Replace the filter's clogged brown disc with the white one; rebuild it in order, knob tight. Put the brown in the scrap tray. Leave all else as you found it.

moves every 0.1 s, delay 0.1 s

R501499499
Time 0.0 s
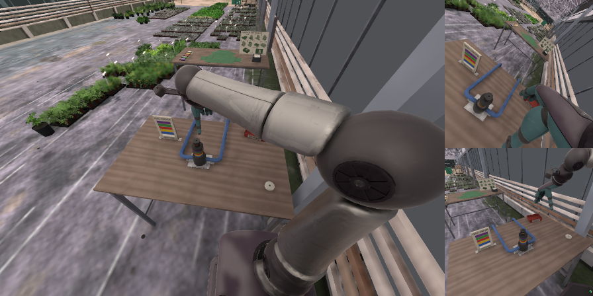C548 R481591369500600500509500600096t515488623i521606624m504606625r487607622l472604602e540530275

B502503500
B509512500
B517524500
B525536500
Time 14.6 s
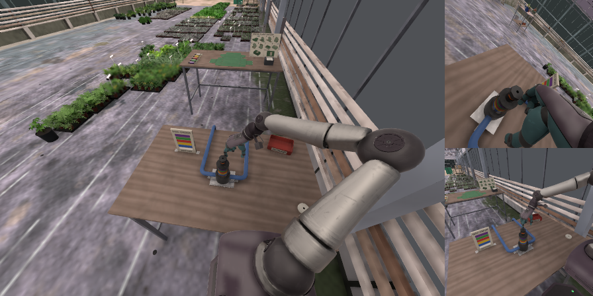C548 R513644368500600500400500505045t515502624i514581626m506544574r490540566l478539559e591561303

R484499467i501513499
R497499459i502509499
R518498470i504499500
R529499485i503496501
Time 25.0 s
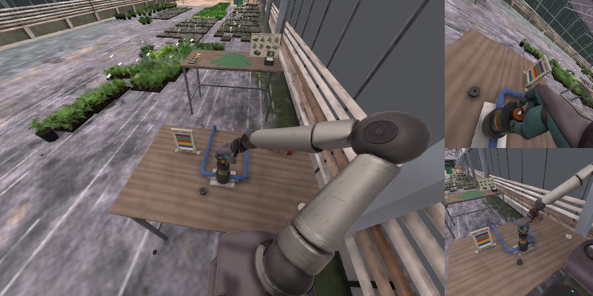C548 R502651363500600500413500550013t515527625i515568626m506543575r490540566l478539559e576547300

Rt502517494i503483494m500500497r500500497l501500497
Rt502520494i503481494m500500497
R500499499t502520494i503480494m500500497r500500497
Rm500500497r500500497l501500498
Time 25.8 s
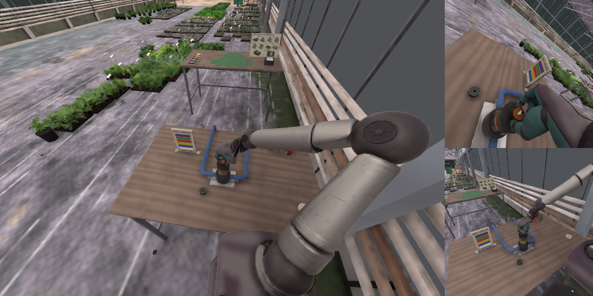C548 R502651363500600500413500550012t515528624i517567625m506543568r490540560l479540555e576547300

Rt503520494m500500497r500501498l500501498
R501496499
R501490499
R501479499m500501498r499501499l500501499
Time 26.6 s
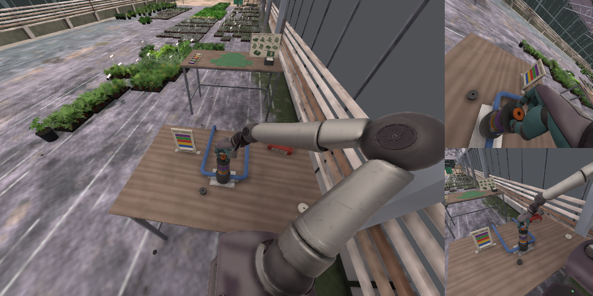C548 R502643363500600500413500550012t515528624i517567625m506544563r490541557l478541551e576544294

R500443499
R500445499500499500500
R499449498
R494458498500498500500
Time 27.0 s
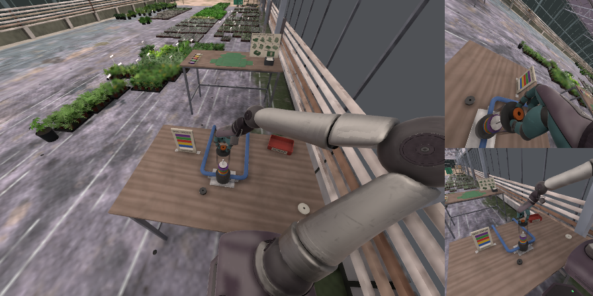C548 R502623363500600500413500549013t515528624i517567625m506545562r490542556l478542551e574539285

R487469498500497500500
R477483498500496500500
R466497498500494500500
R456511498500493500500
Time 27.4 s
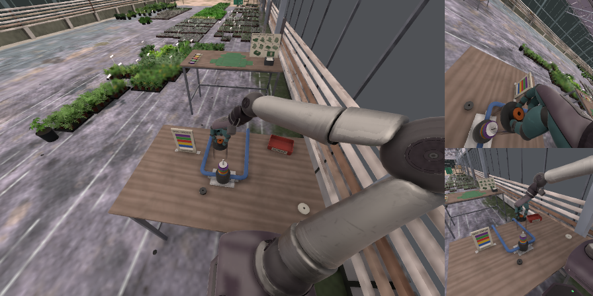C548 R498614363500600500412500547013t515528624i517567625m506545562r490542556l478542551e571537282

R448523498500492500500
R444533498500491500500
R443540497500491500500
R444545497500490500500
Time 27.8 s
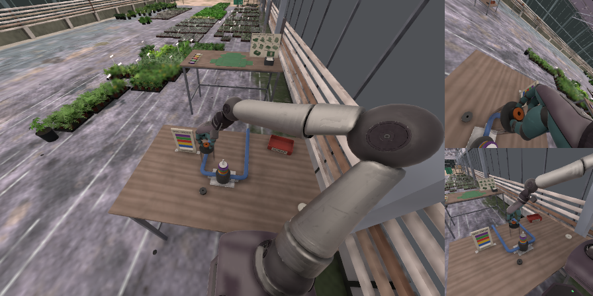C548 R481621363500600500408500538013t515528624i517567625m506545562r490542556l478542551e566539293

R446548497500491500500t504520494r500501499
R449551497501490501500
R452553497501491501500
R457555497501491501500
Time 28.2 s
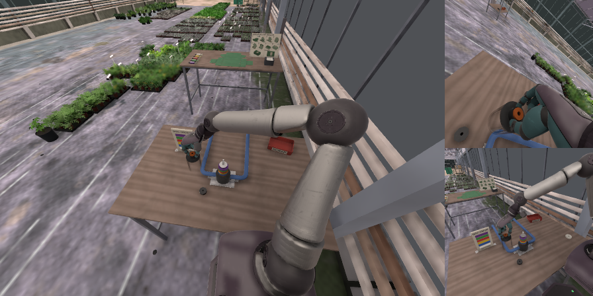C548 R464637362500600499404500528013t517528624i517567625m506545562r490543556l478542551e557546309

R462556497501491500500
R470553498501491500500
R479547498501493500500
R488537498500495500500
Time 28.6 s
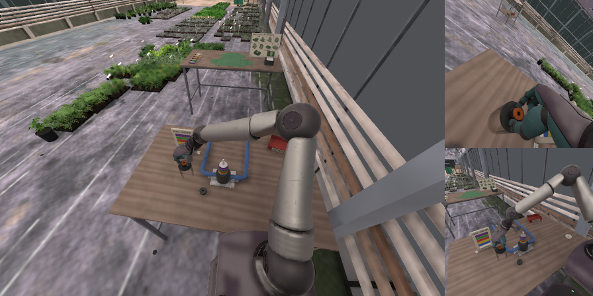C548 R452655362500600500402500518013t517528624i517567625m506545562r490543556l478542551e547557323

R495527499
R499518499500498501500
R501513499
R501509499
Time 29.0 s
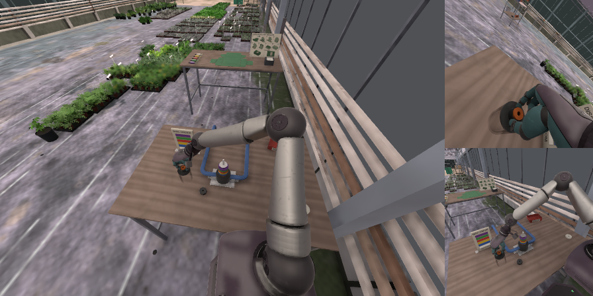C548 R449664362500600499401500515013t517528624i517567625m506545562r490543556l478542551e544564328

hold
hold
R501500499
Rt501520494
hold
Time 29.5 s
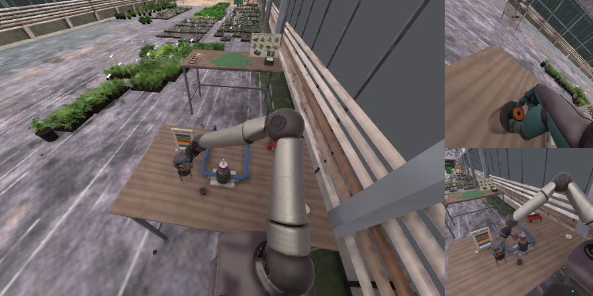C548 R449666362500600500401500514013t517528624i517567625m506545562r490543556l478542551e544566330

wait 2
Rt500510497i500490497
R501500499500499500500t501500500i500499500
Rt500498500i500502500
R501499499500500500500t500496500i501504500
R501498499t499489500i500511500m500499503r500499502l500499502
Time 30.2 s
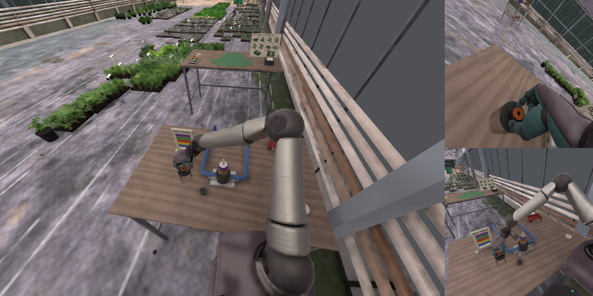C548 R449666362500600500401500514016t518526624i516569625m506545562r490543556l478542551e544566330

R501496499t498489500i499511500m500499506r500497503l500499504
R501492498t498492500i499506500r500498506l500499503
R501488498t499497500m500500506r500499504l501499505
R501485499m500500506
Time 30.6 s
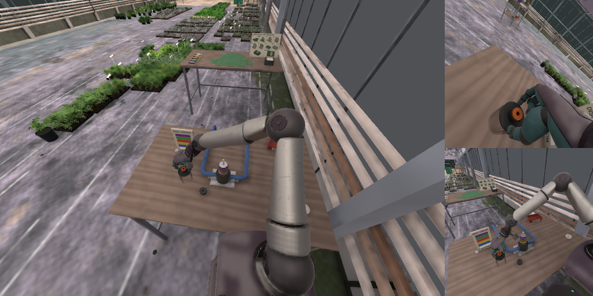C548 R449665362500600500401500514031t516515624i516579625m506544568r490540560l478540555e544565329

R501484499r500500502l501499504
Rr500500502l500500502
R501493499m500500501r500500502
Rr500500502l500500501
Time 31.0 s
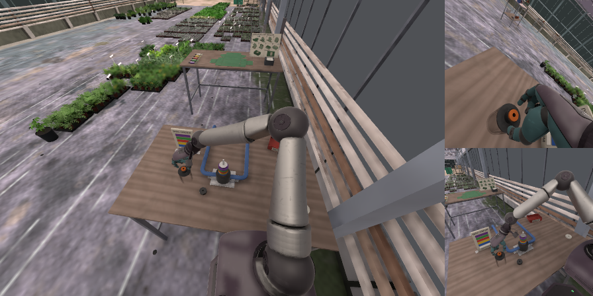C548 R449661362500600500401500514031t515515624i516578625m506544573r490540563l478539559e545563328

Rr500500502
Rr500500502
hold
Ri499502500
Rt499494501i499508501
Rt499484501i499518501
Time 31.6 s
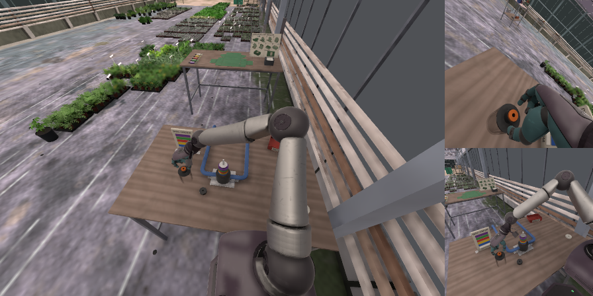C548 R449661362500600500401500514032t515515624i515579625m506544574r490540566l478539560e545563328

Rt500477499i500523499
Rt501479498i501518497
hold
hold
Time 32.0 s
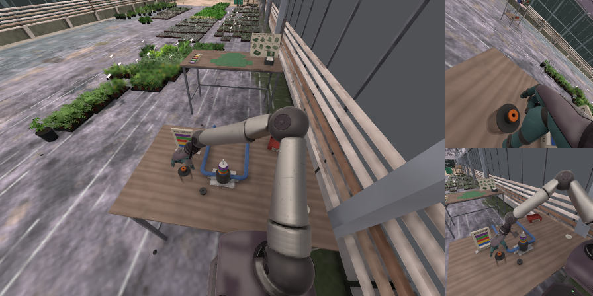C548 R449661362500600500401500514068t515490624i515603624m506544574r490540566l478539560e545563328

hold
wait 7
R502498499500501500500t500502501i500498501
R506494499500502500500t500516501i500483499
R514488499498503501500i500482498
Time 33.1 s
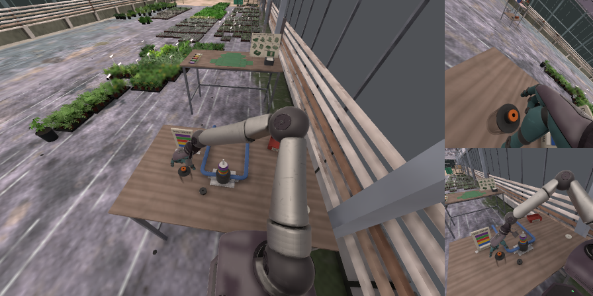C548 R449661362500600499401500515070t515489623i515604624m506544574r490540566l478539560e545563328

R528480500496506501500i500486495
R541474501494508502500i501489484
R553470501493511503500i500496492
R560468501492512503500i500497492
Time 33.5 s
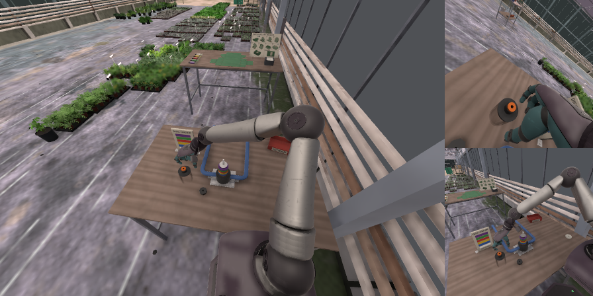C548 R458655362498600495402499521042t516505625i516581614m506544574r490540566l478539560e551560324

R564468501491512503500t500505493i500499496
R566470500490512503500t500510486i500497496
R567473500490512503500t501510490i500498500
R567476501491512503500t499503501i500495499m500500499r500500499l501500499
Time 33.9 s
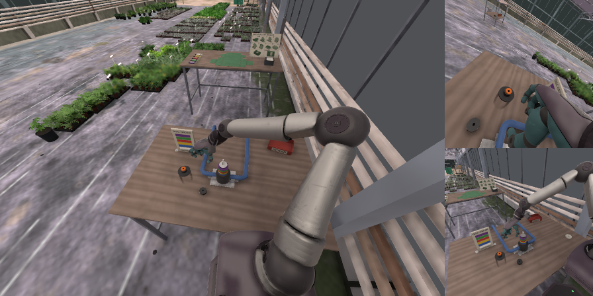C548 R478645362493599486406498535034t516512615i516579608m506544574r490540566l478539560e568555315

R563483500492512503500t499498500i500500499m500500501r500500501l501500500
R556492500492510502500t499500495i500501500
R541505500494508502500i500503500r500500501
R526518500495505501500t500501495i500501500
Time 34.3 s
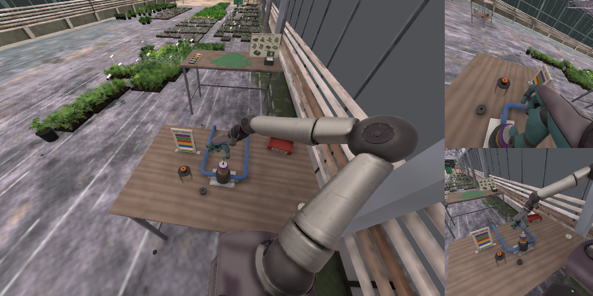C548 R497640362488597479411499546032t516514612i516578609m506544574r490540566l479539560e580552304

R513533500t500501497
R505543499
R501543499500501500500
R500538498
